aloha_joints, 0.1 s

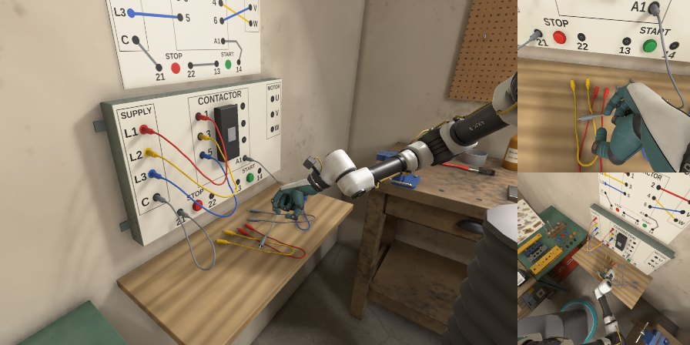R joints -21 52 109 14 -47 101, 423 -457 91, 43 33 -84, 53 -85 -6, 11, tips 17 28 106, 18 65 107, 7 43 74, -10 40 66, -21 39 60. Torso joints 448. Base. Camera 598 222 549, -14 -90 -41, -99 16 -2
[-0.371, 0.903, 1.899, 0.241, -0.823, 1.757, 0.12, 0.017, 0.028, 0.106, 0.018, 0.065, 0.107, 0.007, 0.043, 0.074, -0.010, 0.040, 0.066, -0.021, 0.039, 0.060, 0.448, 0.000, 0.000, 0.000]

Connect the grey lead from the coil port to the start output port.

[-0.373, 0.877, 1.861, 0.301, -0.708, 1.539, 0.11, 0.017, 0.028, 0.106, 0.018, 0.066, 0.107, 0.007, 0.043, 0.074, -0.010, 0.040, 0.066, -0.021, 0.039, 0.059, 0.448, 0.000, 0.000, 0.000]
